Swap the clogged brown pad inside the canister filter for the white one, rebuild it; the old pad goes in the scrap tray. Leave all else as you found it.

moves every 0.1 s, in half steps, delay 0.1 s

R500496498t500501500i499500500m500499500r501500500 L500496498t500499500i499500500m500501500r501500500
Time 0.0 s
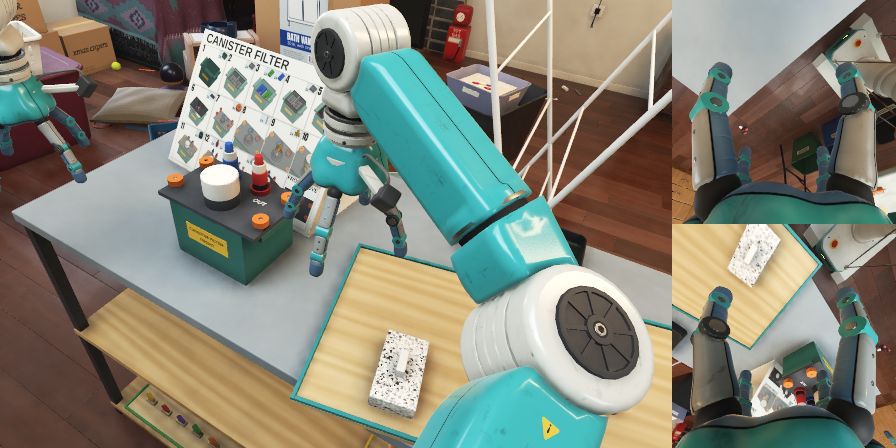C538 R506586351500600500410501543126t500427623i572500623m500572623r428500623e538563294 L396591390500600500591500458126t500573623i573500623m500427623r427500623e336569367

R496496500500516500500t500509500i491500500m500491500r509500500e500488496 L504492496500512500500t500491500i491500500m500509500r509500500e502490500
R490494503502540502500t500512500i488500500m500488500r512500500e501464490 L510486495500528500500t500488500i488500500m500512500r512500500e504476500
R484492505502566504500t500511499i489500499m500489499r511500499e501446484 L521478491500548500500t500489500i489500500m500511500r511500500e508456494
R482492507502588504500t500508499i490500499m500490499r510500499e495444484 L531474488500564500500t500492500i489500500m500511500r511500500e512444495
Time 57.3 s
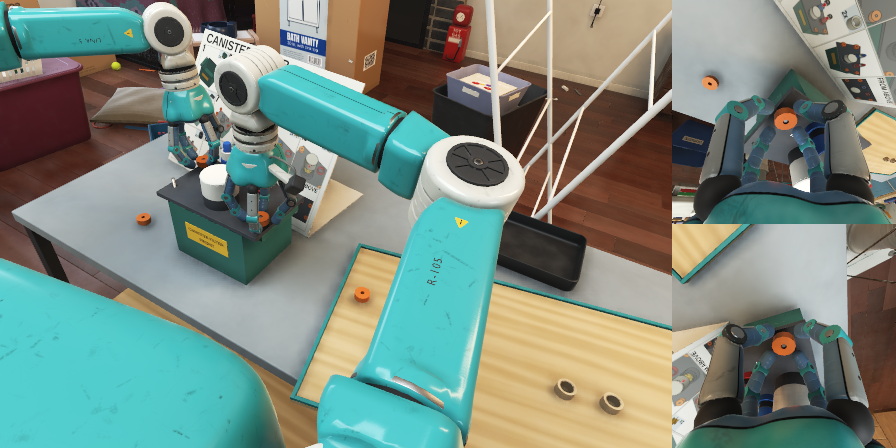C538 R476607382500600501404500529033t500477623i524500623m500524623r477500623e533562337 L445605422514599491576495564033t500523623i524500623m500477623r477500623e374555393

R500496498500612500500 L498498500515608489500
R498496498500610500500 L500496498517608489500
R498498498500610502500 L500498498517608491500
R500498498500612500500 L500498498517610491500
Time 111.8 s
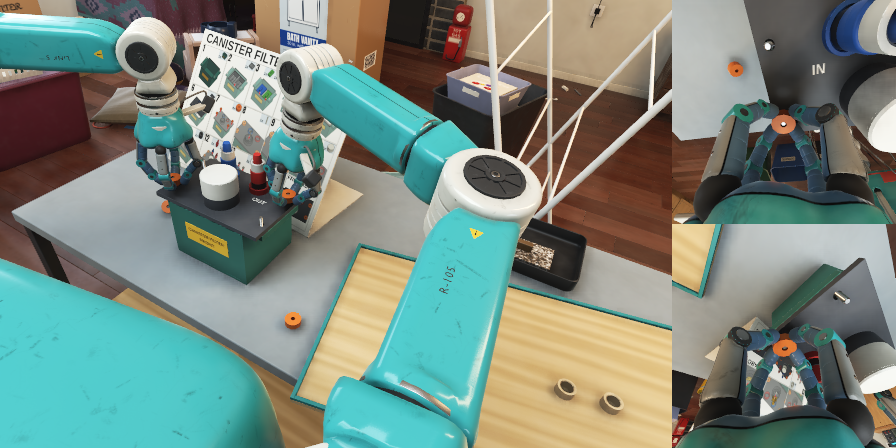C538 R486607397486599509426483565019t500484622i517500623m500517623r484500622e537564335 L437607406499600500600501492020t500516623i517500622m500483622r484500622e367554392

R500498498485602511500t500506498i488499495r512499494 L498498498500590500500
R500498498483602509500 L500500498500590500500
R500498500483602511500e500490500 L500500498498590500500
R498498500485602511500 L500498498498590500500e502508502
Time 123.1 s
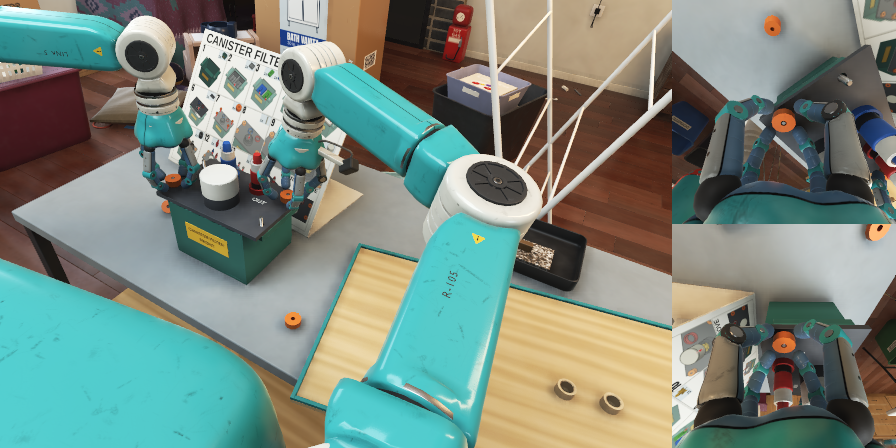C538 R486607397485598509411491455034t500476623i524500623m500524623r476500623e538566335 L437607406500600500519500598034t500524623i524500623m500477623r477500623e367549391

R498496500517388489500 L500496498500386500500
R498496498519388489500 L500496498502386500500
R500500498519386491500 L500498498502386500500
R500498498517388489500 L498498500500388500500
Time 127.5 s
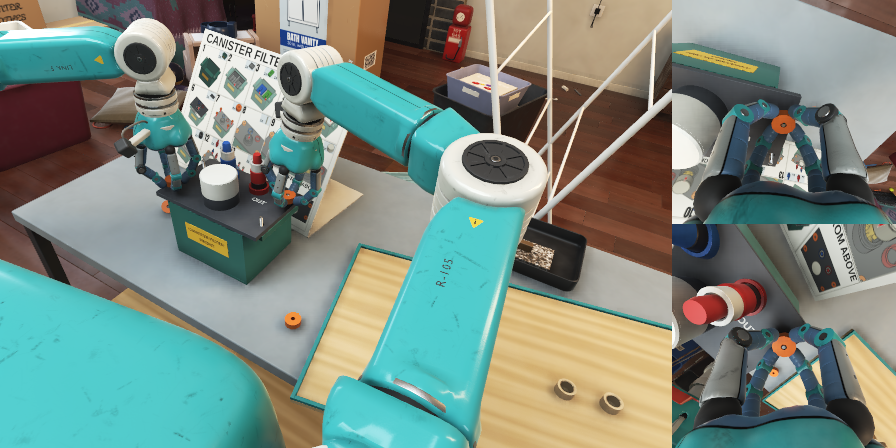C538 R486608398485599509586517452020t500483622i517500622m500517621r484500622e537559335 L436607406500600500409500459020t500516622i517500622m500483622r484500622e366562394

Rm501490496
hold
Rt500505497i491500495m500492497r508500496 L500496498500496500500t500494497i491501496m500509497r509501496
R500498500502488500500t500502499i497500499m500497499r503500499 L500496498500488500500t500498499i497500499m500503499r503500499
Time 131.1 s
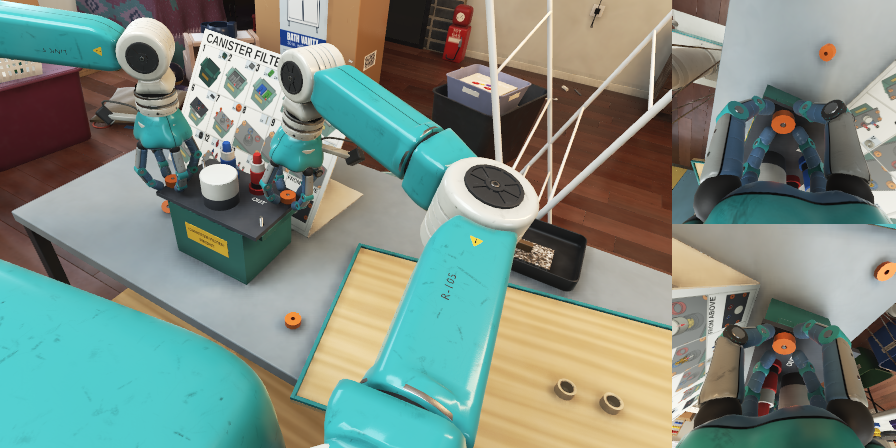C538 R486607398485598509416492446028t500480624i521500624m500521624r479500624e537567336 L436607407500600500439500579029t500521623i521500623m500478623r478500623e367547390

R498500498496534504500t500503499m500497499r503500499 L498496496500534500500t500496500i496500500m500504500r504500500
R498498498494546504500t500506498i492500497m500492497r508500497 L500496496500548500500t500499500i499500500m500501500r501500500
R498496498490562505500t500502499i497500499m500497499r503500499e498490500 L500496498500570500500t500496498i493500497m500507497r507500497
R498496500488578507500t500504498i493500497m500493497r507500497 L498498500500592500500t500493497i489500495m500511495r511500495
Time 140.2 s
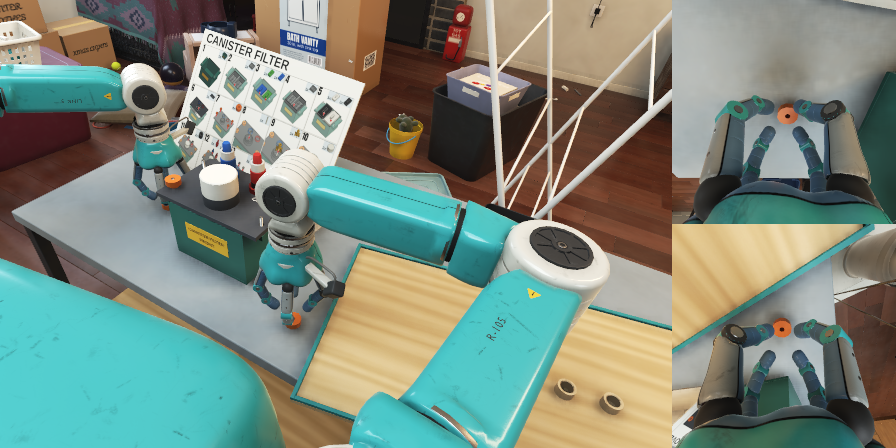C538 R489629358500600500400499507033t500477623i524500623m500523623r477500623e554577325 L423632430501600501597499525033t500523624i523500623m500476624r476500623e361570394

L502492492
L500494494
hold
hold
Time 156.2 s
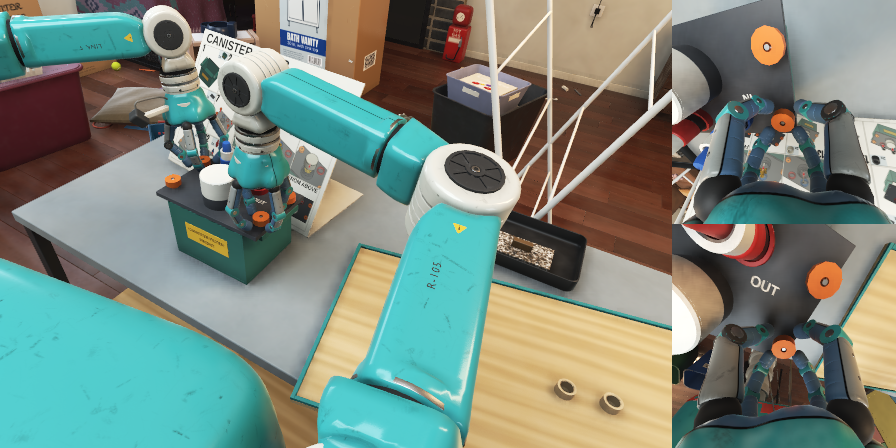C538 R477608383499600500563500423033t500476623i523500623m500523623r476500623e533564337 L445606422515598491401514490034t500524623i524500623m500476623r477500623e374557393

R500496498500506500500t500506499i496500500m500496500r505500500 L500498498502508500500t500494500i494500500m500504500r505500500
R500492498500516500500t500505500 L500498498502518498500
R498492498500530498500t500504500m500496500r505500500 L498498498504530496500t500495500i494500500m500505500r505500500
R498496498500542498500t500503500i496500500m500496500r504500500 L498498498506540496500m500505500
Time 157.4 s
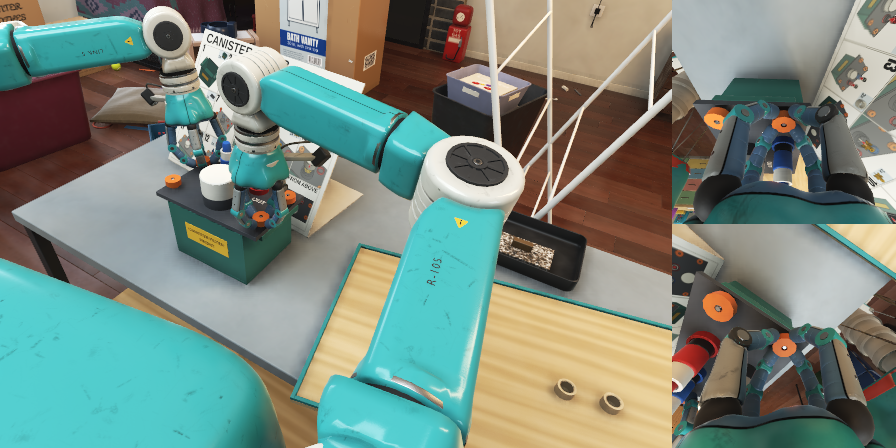C538 R477607382500600500422499437020t500484622i517500622m500517622r483500622e533562337 L445607422515598491494510599021t500516623i516500622m500482622r482500623e374562394

R498496498500612500500 L500496498517608489500t500494497i493500497r510500495
R498496498500610500500 L500496496517608489500t500493497i491500497m500508497r511500495
R498496498500610500500e498486498 L498496496517610489500t500492497i490500496m500509497r512500494
R498496498500608500500 L498496498515608489500t500491496m500509496r513500493
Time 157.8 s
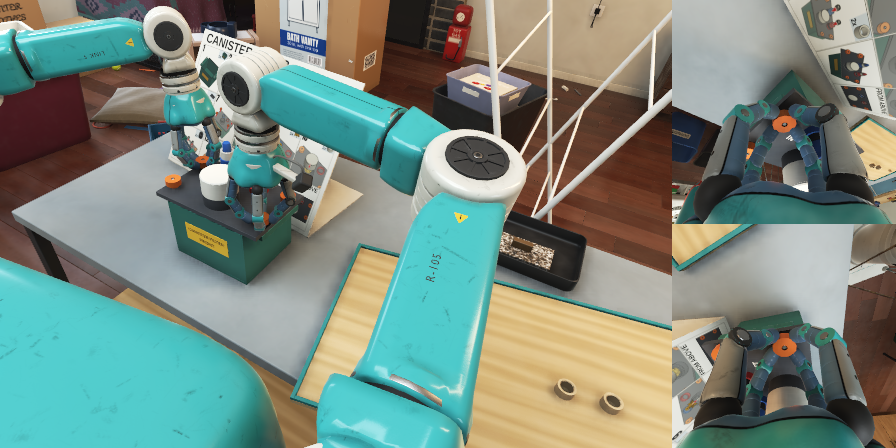C538 R477607382500600500401500516020t500484622i517500622m500517622r484500622e533559337 L446606422515599491569496572020t500516623i516500622m500483621r483500623e374564394

R498496498500610500500t500506498i492500497m500492497 L498496498515608489500
R498496500498612500500t500505498i493500497m500493497r507500497 L498496498517610489500m499508497e498500500
R498496500500610500500 L498496496517608489500t500492496i492501497m499505498r510501495
R498496498500610500500t500507497i491500496m500491496r509500496 L498498498517608489500t500493497i493501497m499504499r509501496
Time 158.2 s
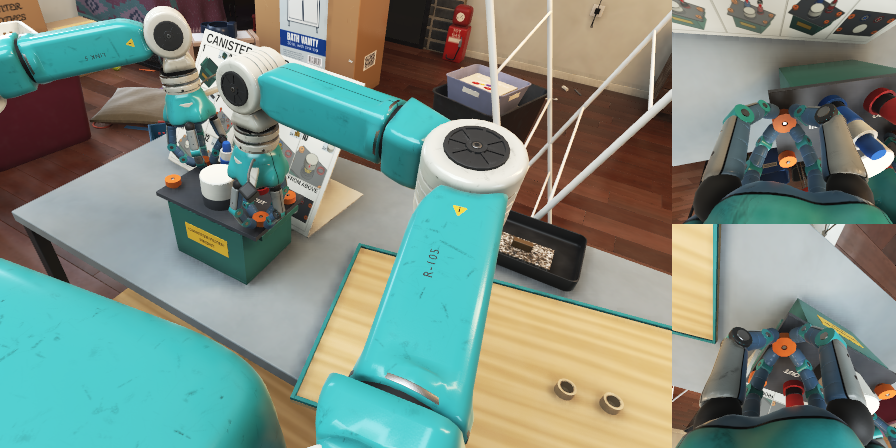C538 R477607382500600500447500585020t500483622i517500622m500517622r483500622e532556336 L446606422515599491599485497019t500516623i517500623m500483621r483500623e374565395

R498496498500610502500i490500495r510500495 L498498498515608489500t500492496i491501496m499505498r510501495
R498496500500610502500i492500496r509500496e500486496 L498496498515610489500t500491495i489501495m499507498r511501494
R498496500500610500500t500505498i494500497m500493497r507500497 L498498498517610489500t500493497i493501497m499503500r508501496
R498496498500610500500t500506497i493500497m500492497r508500496 L498498498517608489500i493501497r507501497
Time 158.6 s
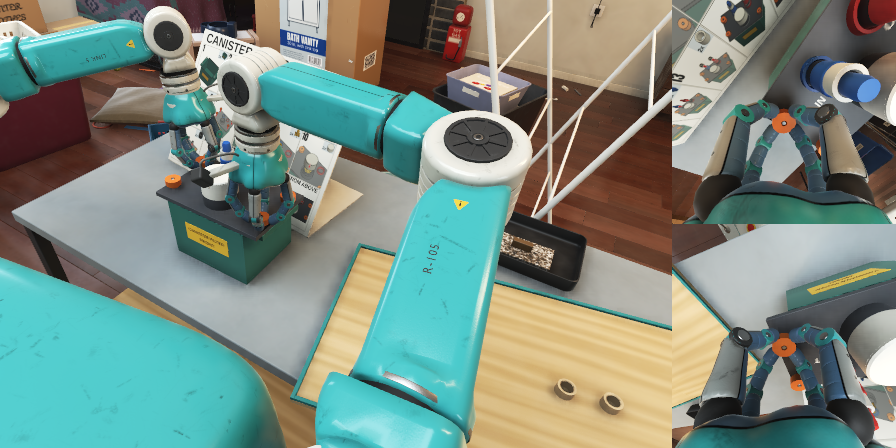C538 R477607382500600500527500596020t500484622i517500622m500517622r483500622e532554336 L445607422515598491563484424020t500516623i517500623m500483621r484500622e375567395

R498496498500610500500t500507497i491499496m500491496r510499495e498484496 L498498498517608489500i492501497r507501497
R500496500498610500500t500506497i493499497m500492496r509499496 L500498498515608489500i492501496m500504499r507501497
R500496500498610500500t500505498i494499497m500493497r507499497 L500498500515608491500i491501496m500506498r508501497
R500496500500610500500i494499497r507499497e498482494 L500498500517608491500t500494497i491501496m500505498r507501497
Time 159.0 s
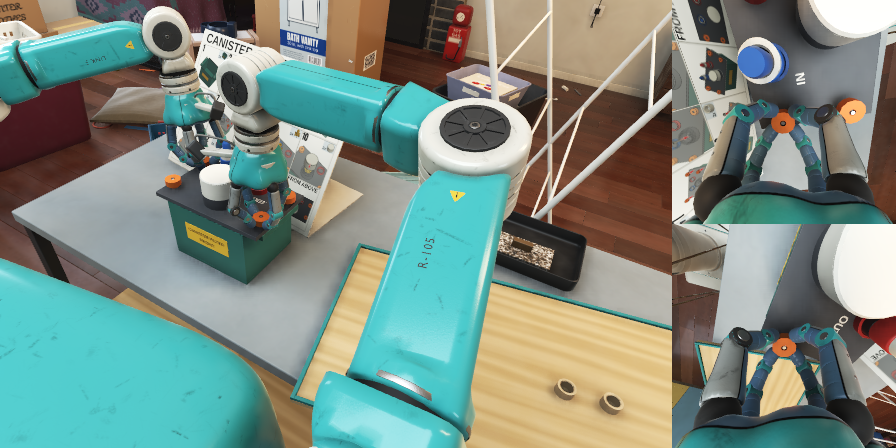C538 R477608382500600499589501545020t500484622i517500622m500517622r483500622e532551335 L445607422514599491486493401020t500516623i517500623m500482622r484500622e375568395

R500496498500610500500i493499497r508499497 L500498498517608489500i491501496r507501497
R500496498500610500500i494499497r507499497 L500498498515608489500t500493496i490501495m500506497r508501496
R500496498500582500500 L500498498511580491500t500494497i491501496m500506498r507501498
R500496498500536500500 L500496498504534496500i491501496r507501498
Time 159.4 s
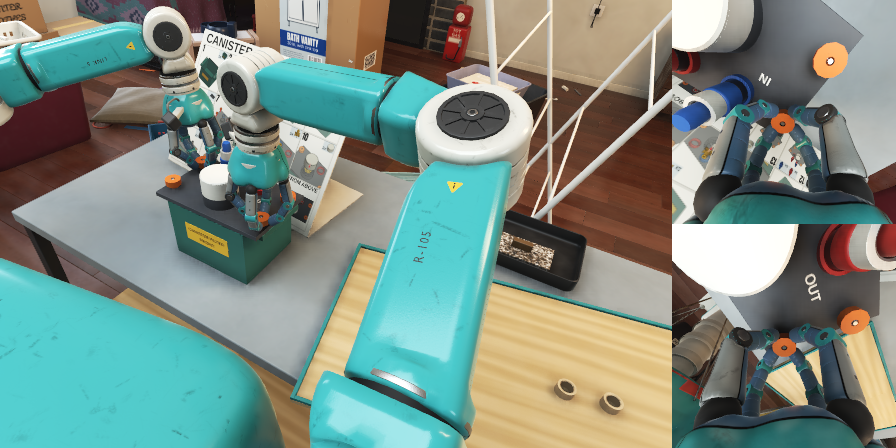C538 R477608382499600500596500471020t500484623i517500622m500517622r483500623e531547334 L445607422515598491423506437020t500515622i517500623m500482622r484500621e375570395

L502496498502508498500t500493497i489501495m500508497r509501497
Lt500494497i490501495m500507497r507501497
Ri494499498m500494497r507499497 Li491501495m500506497r507501497
R500496498500492500500t500502499i497500499m500497499r503500499 L500498498498492500500t500497499i496501498m500503499r504501499
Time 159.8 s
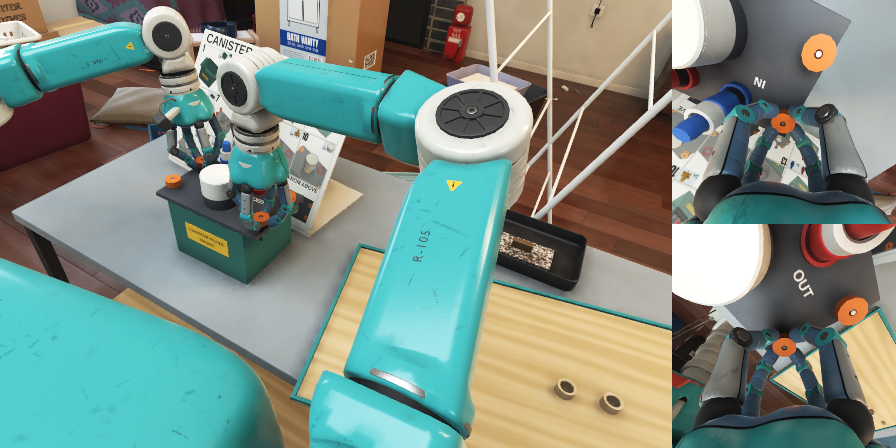C538 R477608382499600500595500468020t500484623i517500622m500517622r483500623e531547334 L445607422515598491421507440020t500516622i517500623m500482622r484500622e375569395

R500496498500480500500t500499500i501500500m500501500r499500500e498498500 L500498498496482502500t500501500i501500500m500499500r500500501
R500498498500452500500t500498500i502500500m500502500r498500500 L500496498494452504500t500502500i502500500m500498500r498500500
R500498498502414500500t500497500i503500500m500503500r497500500 L500494498488416507500t500503500i503500500m500497500r497500500
R498498498502394500500t500496500i504500500m500504500r496500500 L500494500483396509500t500504500i504500500m500496500r496500500
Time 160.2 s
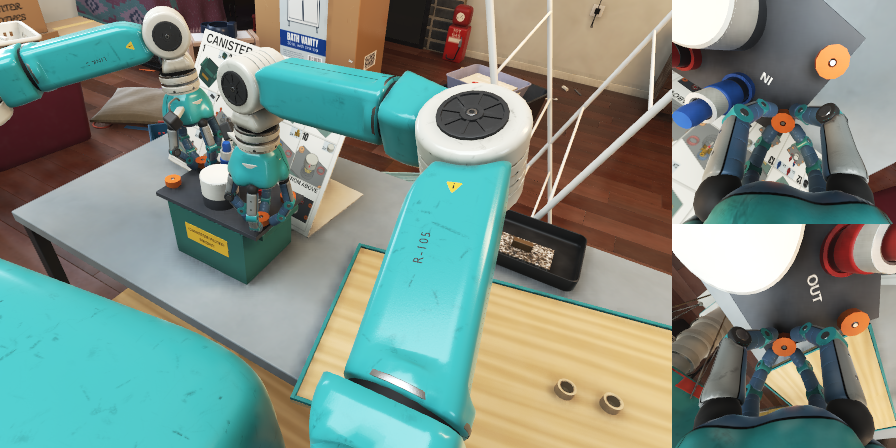C538 R477608382499600500600501505025t500481623i519500622m500519623r481500623e531549334 L445606422515598491448500415024t500518623i519500623m500480623r481500622e375569395

R500496498500388500500i503500500e502514504 L498492500483388511500t500505500i505500500m500496500r495500500
R500496500500386500500t500497500r497500500 L496494500485386511500t500504500m500498500
R498498498502386500500 L498496500485388511500i502500500r498500501
R498500498502386500500i501500500m500501500r498500500 L500496498483388509500
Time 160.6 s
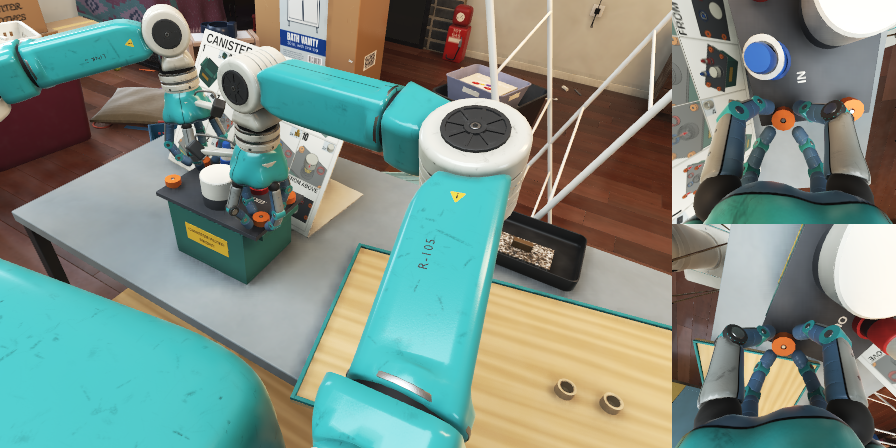C538 R476607382499600500561501579031t500477623i522500622m500522623r478500623e532553335 L445606422514599491530487405032t500523623i523500623m500477623r477500622e375568395

R500498498502386498500t500499500i501500500e502510502 L500496498483388509500m500499501
R498496498502386500500i501500500 L498496498483388511500
R498496498500386500500i501500501 L498496498483388511500
R500498498500386500500m500501501 L500498498483390509500
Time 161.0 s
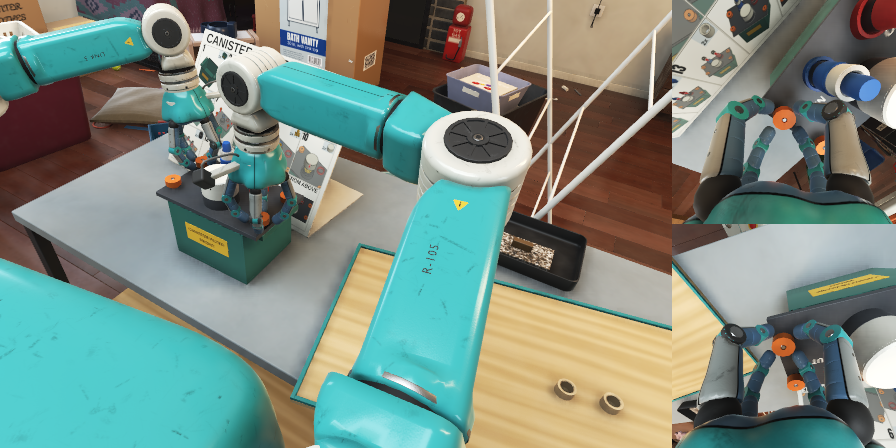C538 R476607382499600500479500598033t500477623i523500622m500523623r476500623e533556336 L445606422515598491591483463034t500523623i524500623m500476623r477500623e375566395

R500498500502386500500e500506502 L500498500485390509500
R500498498502386498500 L500496498485388511500
R500496498502388498500 L498496496483388511500
R500498498500388500500 L498498498483388511500e496484498
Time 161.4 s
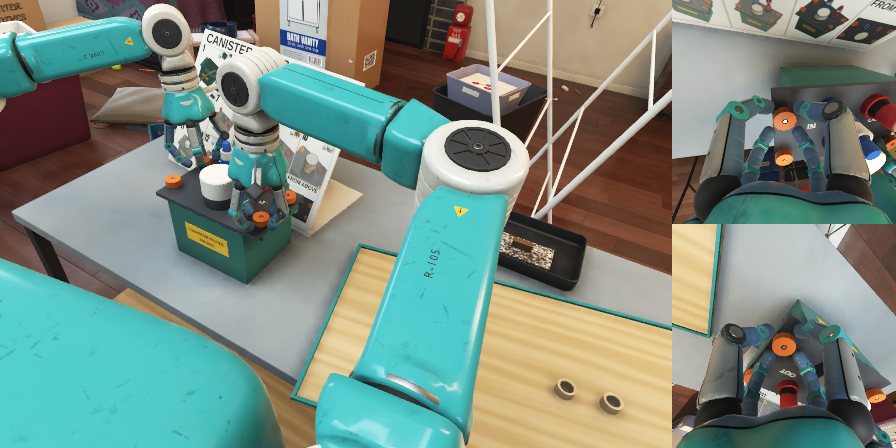C538 R477607382500600500412500547034t500477623i524500623m500524624r476500623e533558336 L445606422515598491588491546034t500523623i524500623m500476624r477500623e374565395

R500498498500386500500 L498498500483388511500
R498496498500386500500 L500494500483388509500
R498496498502386500500e498508502 L500496498483388509500
R498498498502386500500 L498498498483388511500
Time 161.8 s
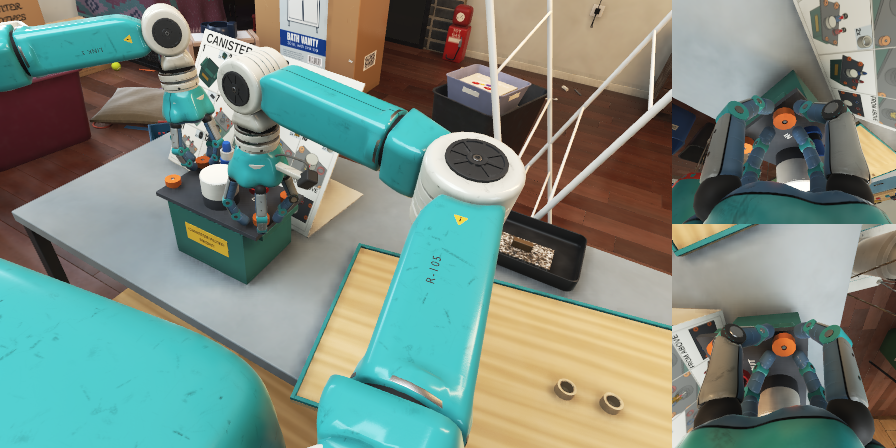C538 R477607382500600500407499463034t500477623i524500623m500524624r476500623e533561337 L445606422515598491523506597034t500523623i524500623m500476624r477500623e374562394

R500498498502386500500 L500498498483388511500
R500498498500386500500e500504502 L500498498483388511500
R500496500500386500500 L500496498483388511500
R500496500502388500500 L498496498485390511500
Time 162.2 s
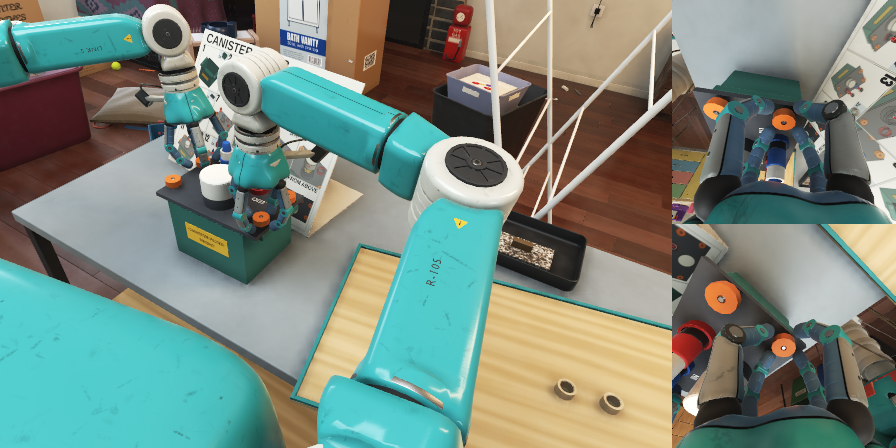C538 R477607382499600499468499405034t500477623i524500623m500524624r476500623e533562337 L445606422515598491442516580034t500523623i524500623m500476624r477500623e374560394

R498498498502388500500 L500494498485390511500
R498498496502386500500e498504502 L500498498483388511500
R500496498502386500500 L500498500483388509500
R500496498502416500500 L498496498488418507500
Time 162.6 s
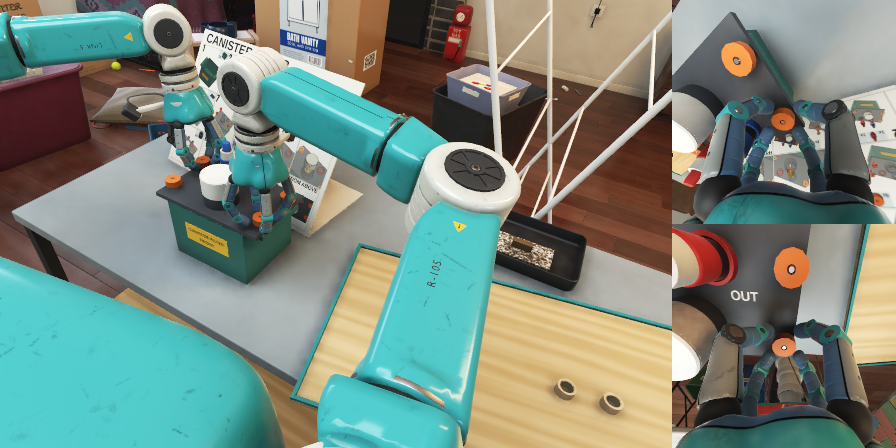C538 R477607382500600500551500414034t500477623i524500623m500524624r476500623e533564337 L445605422515598491401516506034t500523623i524500623m500476624r477500623e374556393

R500500498500464500500 L498500498494464504500
hold
R498496498500500500500
hold
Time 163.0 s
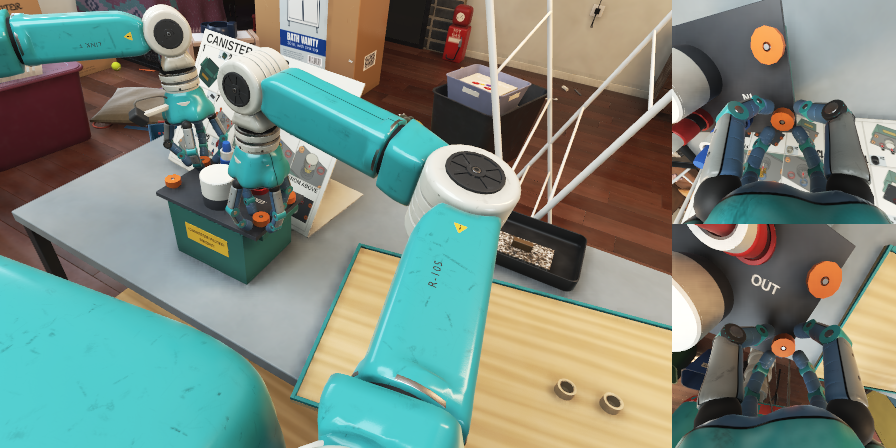C538 R477607382499600500565500424034t500477623i524500623m500524624r476500623e533564337 L445606422515598491401514490034t500523623i524500623m500476624r477500623e374556393

hold
R498496498500510500500t500504501i495500500m500494500r504500501 L500498498502510498500t500496501i495500500m500506500r505500500
R498496498500522500500 L498500496504522498500
R498496498500534500500t500505500i495500500m500494500r505500500 L498500496506534496500t500495500i494500500m500506500r505500500
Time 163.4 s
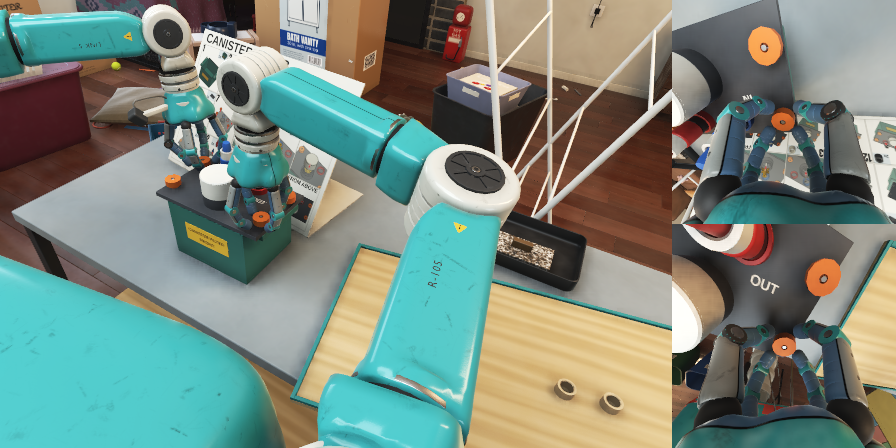C538 R476607382499600500558500419028t500479624i521500623m500520624r478500624e533564338 L445606422515598491401515498028t500521624i521500623m500479624r480500623e374556393

R500498498500548500500t500503499i497500499m500496499r504500499 L500498498508548496500t500496498i495500498m500505498r505500498
R500498498500574500500t500506497i491500496m500491496r509500496 L500498498510572495500t500494497i491500496m500510496r509500496
R498498498500598500500t500509496i487500494m500487493r513500494 L498498498513594491500t500492496i488500494m500514493r513500494
R498496498498608500500t500506497i491500496m500490495r508500496e498490500 L498498498515606489500i488500494
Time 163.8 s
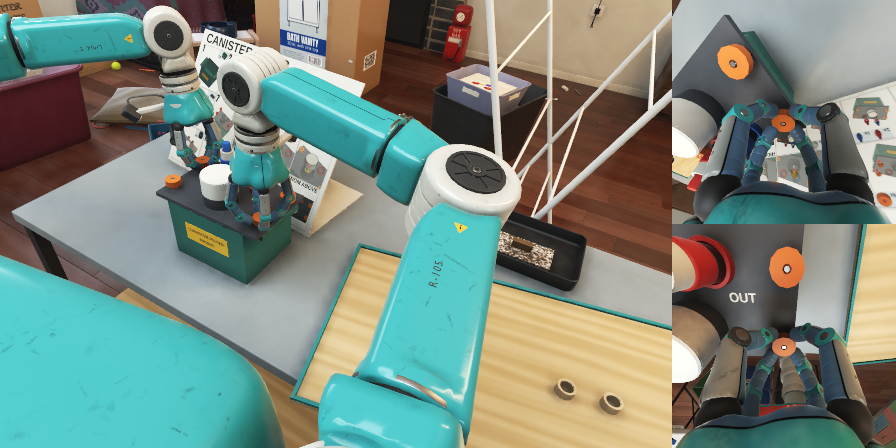C538 R476608382499600500507500400021t500483622i517500622m500517623r483500622e533564337 L445606422515598491415518550021t500516622i517500622m500482623r483500622e374558393

R498496498498610500500t500505498m500491496r507500497 L498496496517608489500i489500495
R498496498500608500500 L498496496517608491500
R498496498500608500500 L498496498517608491500i490500496r512500494
R498496498500610500500t500506497i490500496m500490496r508500496e496490502 L498496496517608489500i491500496
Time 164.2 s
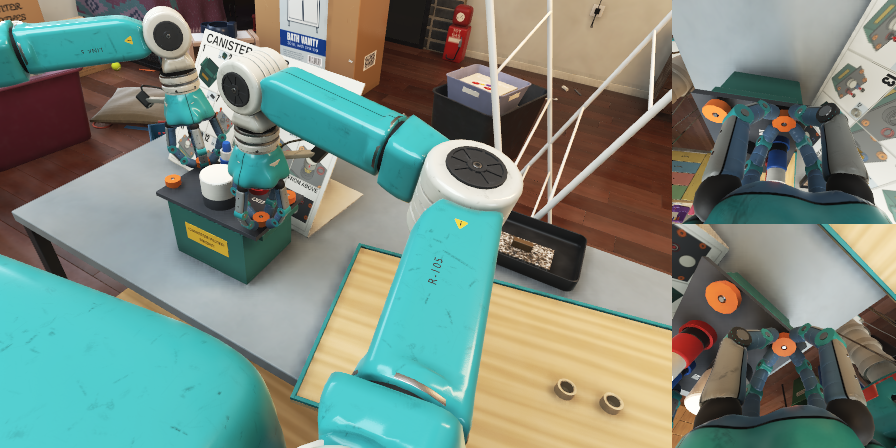C538 R476608382499600500431499427020t500483622i517500622m500517623r483500622e533563337 L445607422514599491481512597020t500516622i516500622m500483623r483500623e374561394

R498496498498610500500 L498496496517608489500
R498496498498610500500 L498496496517610489500
R498496498500610500500t500507497m500489495r509500496 L498496496515608489500
R498496498500610500500e500488496 L498496496517608489500m499510496
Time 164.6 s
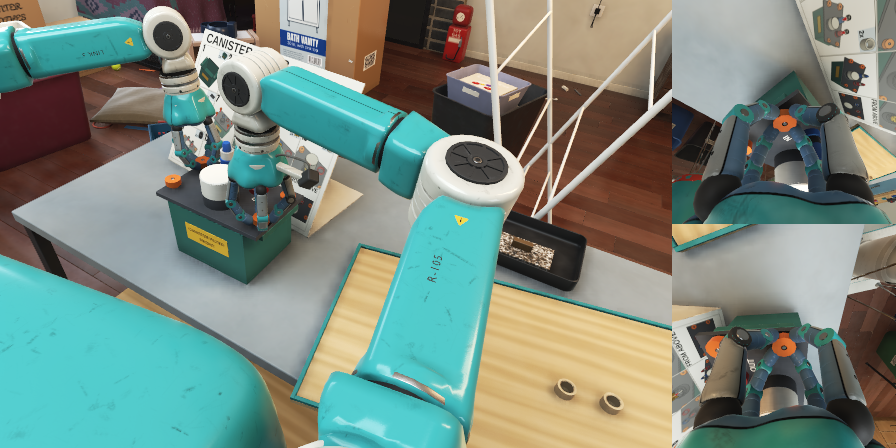C538 R476608382500600500400500503020t500483622i517500623m500517623r483500622e533561337 L445607422515598491559499581020t500517622i516500621m500484622r483500623e374563394

R498496498500610500500i489500495r510500496 L498496496517608489500
R498496498498610500500t500508497i488500495m500488495 L498496496515608489500
R498496498498610500500t500506498i491500496m500490496r508500497 L498498496515610489500
R498496498500610500500t500505498i492500497m500492496r507500497e500490498 L498498496517610489500t500492496i491501497m499509497
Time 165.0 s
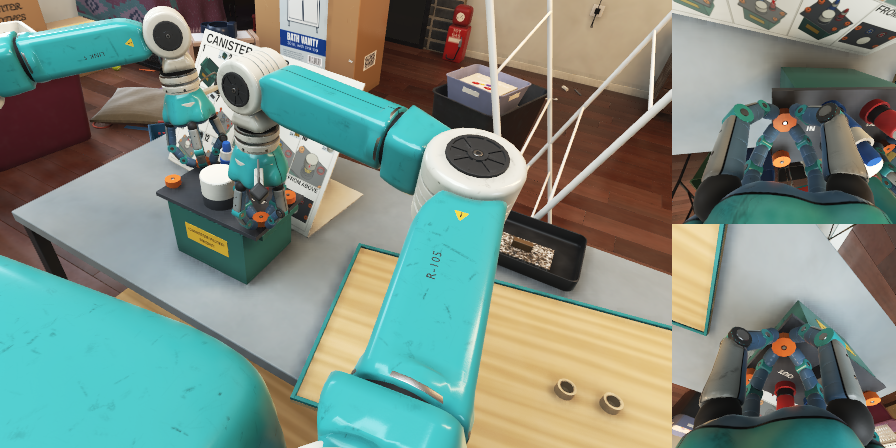C538 R477608382500600499435500576020t500483623i517500623m500517623r483500622e533559337 L445607422515598491599486510020t500517623i516500622m500484622r483500623e374565394

R498496498500610500500 L498498496517608489500
R498496498500610500500 L498498496515608489500
R498496498500610500500e498486498 L498498498515608491500i490501495m499508497r512501494
R498496498500610500500 L498498498517610489500i489501495m499508497r511501494
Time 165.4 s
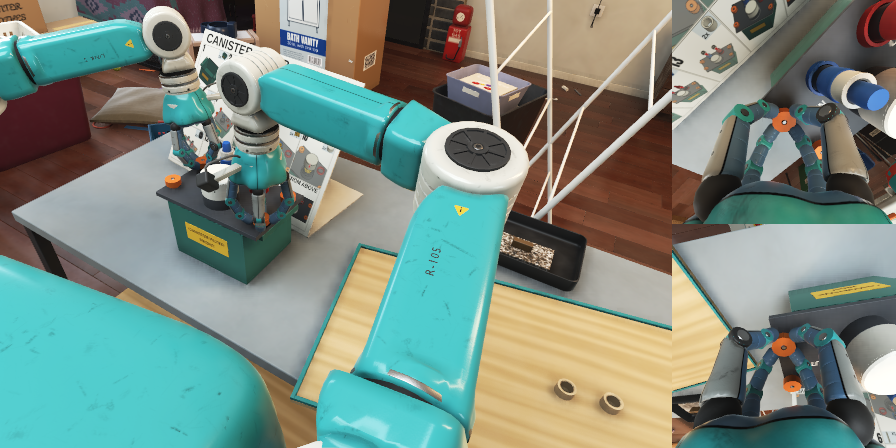C538 R477608382500600500513500599020t500483623i517500623m500517623r483500623e533556336 L445606422514599491573483433020t500517623i517500623m500484622r484500622e375566395

R498496498498610500500 L498498496517608489500i489501495m499508497r511501495
R498496498498610500500e496484498 L498498498515608489500i489501495m499508497r511501495
R498496498500610500500 L498498498515608491500t500492496i488502494m499508497r510502495
R498496498500610500500 L498498496515608489500i488502494m499509497r510502495
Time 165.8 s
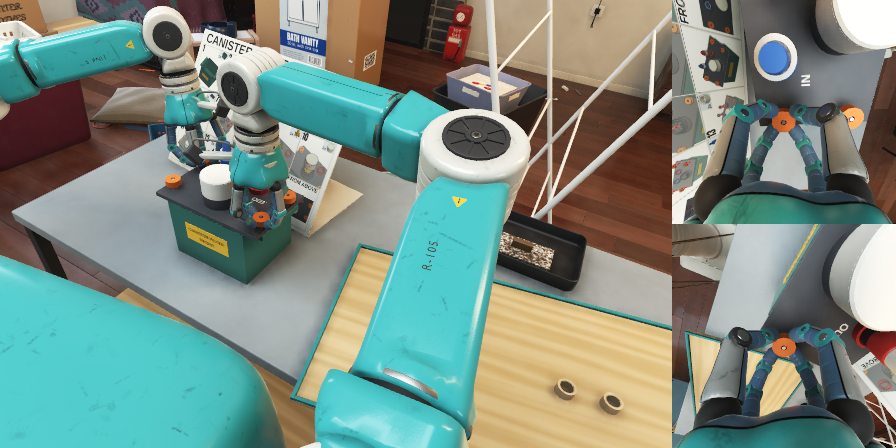C538 R477608382500600500582500557021t500483623i517500623m500517623r483500623e532553336 L445606422515599491499491400020t500517622i517500623m500484622r484500622e375568395

R498496498500610500500t500506497i491500496m500490496r508500496 L498498498515608489500i488502494r510502495
R498496498500608500500r509500496 L498498498517608489500i488502494r510502495
R498496498500602500500t500505498i492500496m500491496r508500497e496482496 L498498498515602491500i488502494r510502496
R498496498500564500500i491500496m500490496 L498498498508564494500i488502494m500510496r510502496
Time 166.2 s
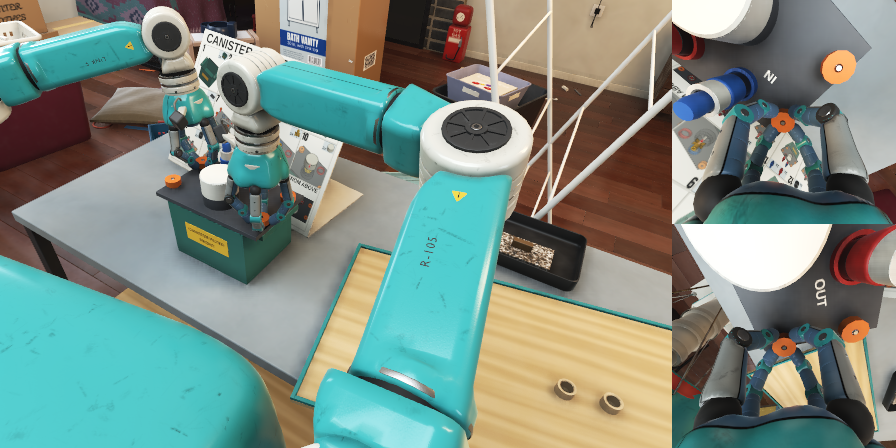C538 R477608382499600500598500479020t500483622i517500623m500517623r483500622e532551335 L445607422515598491427505432019t500516622i517500623m500483623r484500621e375569395

R498496498500522500500 Li488502494r510502496
Rt500506497r508500496 Li488502494r510502496
Li488502494m500511495r510502496
R498496498500498500500t500504498i493500497m500493497r506500497 L498498498500498500500t500495498i491501496m500508497r508501497
R498496498500488500500t500501499i498500499m500497499r502500499 L498498498498488500500t500498499i497500499m500503499r503500499
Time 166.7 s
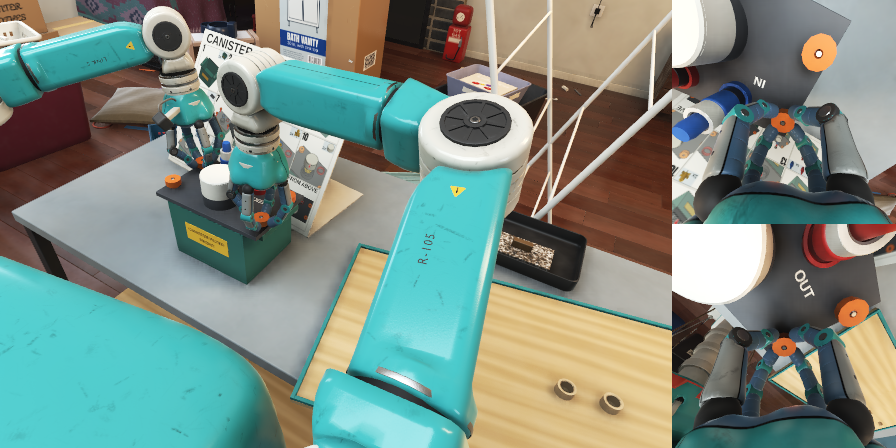C538 R477608382499600500595500470020t500483622i517500623m500517623r483500622e532550335 L445607422515598491421506439019t500516622i517500623m500483623r484500621e375569395

R498496498500472500500t500499500i501500500m500501500r499500500 L498498498496472502500t500501500i501500500m500499500r499500500
R498496498502438500500t500498500i502500500m500502500r498500500 L498496498492440506500t500502500i502500500m500498500r498500500
R498498498502406500500t500497500i503500500m500503500r497500500 L498494498485408509500t500503500i503500500m500497500r497500500
R500498500502392500500t500495500i504500500m500504500r495500500 L498492498483392509500t500504500i503500500m500497500r497500500
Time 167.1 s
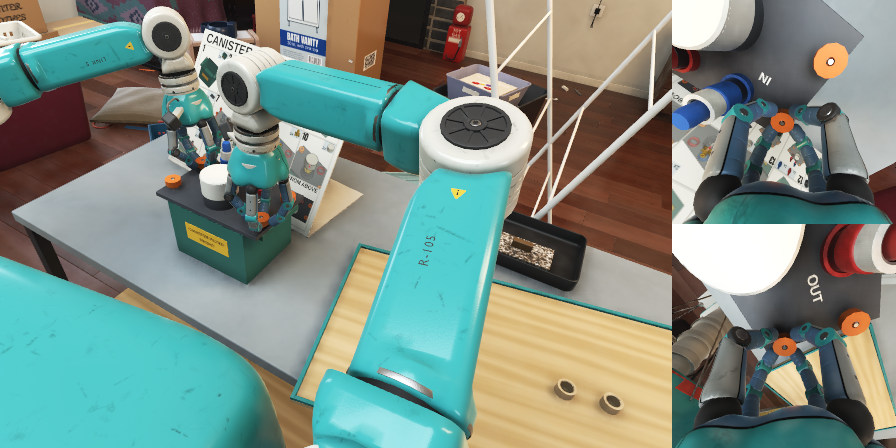C538 R476607382499600500600501504024t500482622i519500623m500519624r482500622e532552335 L445607422515599491446500416024t500517622i519500623m500480623r482500622e375569395

R500498500500390500500r496500500e498508504 L498492500485390509500r497500500
R500498498500388498500m500503500 L498494500485390509500t500501500i501500499r499500500
R498498498502388500500i502500500 L500496498483392509500t500501501i502500500m500498500r498500501
R500498498502390500500r499500501 L500498498483392511500t500502501i502500500r498500501
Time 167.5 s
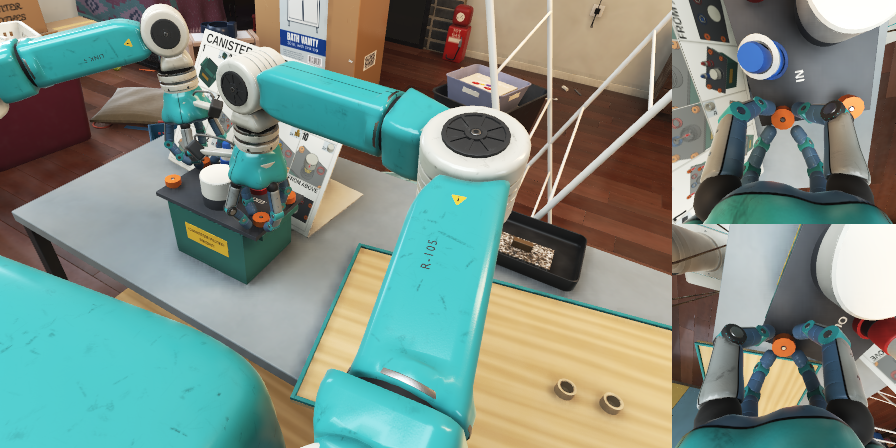C538 R476608382500600500563500578032t500477622i522500623m500523624r478500623e532555336 L445606422515598491526488404029t500520622i522500623m500478623r480500622e374567395

R500496498502390500500t500499501 L500496498483392511500r498500501
R498496498500388500500e500508502 L500496498483390509500t500502501r498500501e500486500
R500498498500388498500 L498496498485390509500
R500496498502390500500 L498496498485390511500t500501500
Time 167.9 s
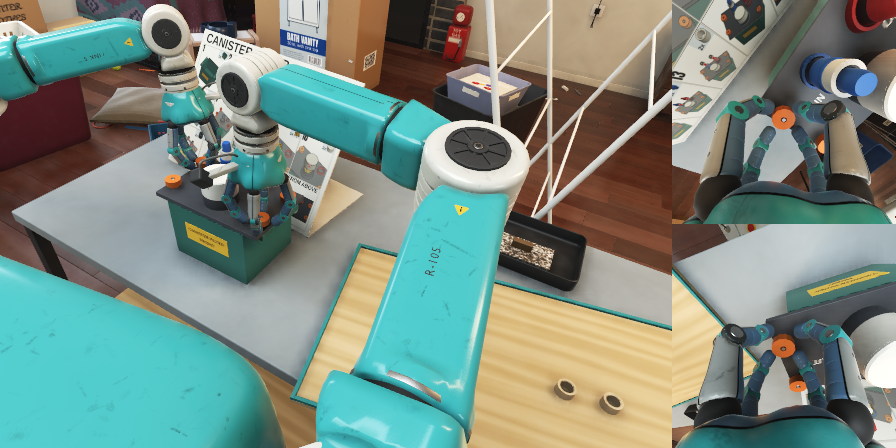C538 R476608382500600500484500599034t500476623i523500623m500524624r477500623e533557336 L445606422515598491589482457033t500523623i523500623m500476623r477500623e374565394

R500498498502388500500 L500498498483390511500r499500500
R500498500500390500500e500508500 L500496500483392509500
R498496498500388500500 L500496500485390509500
R498498498502390500500 L498496498485390511500
